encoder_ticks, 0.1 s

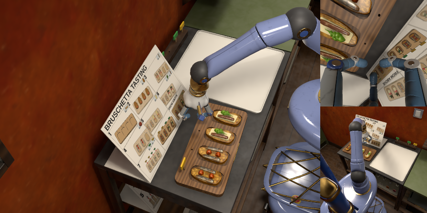R joints -33 39 0 85 -8 50 34, 542 277 104, 14 -3 -99, 99 5 14, 31, tips 0 -24 133, 20 11 133, -20 12 133. Torso joints 505. Base. Camera 186 1116 1309, 31 -54 -78, -90 -43 -7
1677,2494,2047,3014,1962,2617,2436,31,0,-24,133,20,11,133,-20,12,133,505,0,0,2048

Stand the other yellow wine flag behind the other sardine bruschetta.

1738,2454,2028,3092,1950,2559,2383,31,0,-24,133,20,11,132,-20,12,133,505,0,0,2048
